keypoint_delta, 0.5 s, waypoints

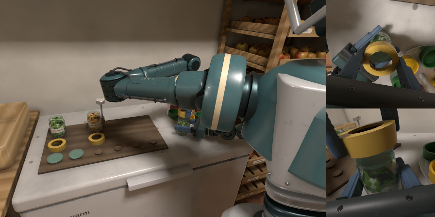R 96 458 756, -92 11 38, 38 0 93, 57. L 113 390 750, 1 100 1, -24 -1 97, 60. Base. Camera 506, 2 45 89, 100 -5 0

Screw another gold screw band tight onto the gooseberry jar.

R500500500503500509496500491 L499514499503500491498500509 B500500500
